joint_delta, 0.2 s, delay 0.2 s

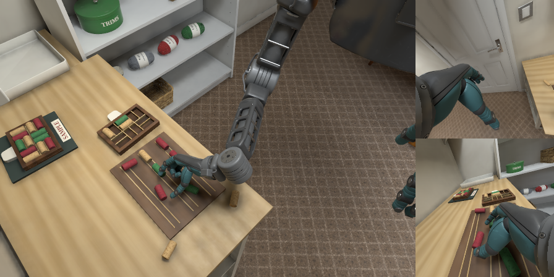R joints 8 10 -15 92 134 93 -36, 544 -378 53, 65 -35 -68, -47 -88 1, 44, tips 15 6 125, 15 88 126, 6 43 74, -10 40 66. L joints 99 33 -71 114 67 -102 88, 493 54 454, 5 -11 -99, -98 -19 -3, 96, tips 15 12 123, 21 -106 124, 4 -106 125, -13 -107 122. Torso joints 506. Base. Camera 808 -76 817, -49 -30 -82, -52 85 -1

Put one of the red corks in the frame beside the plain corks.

R521496504444502469520494t500504500i500494500m500500500r500500499 B500500500
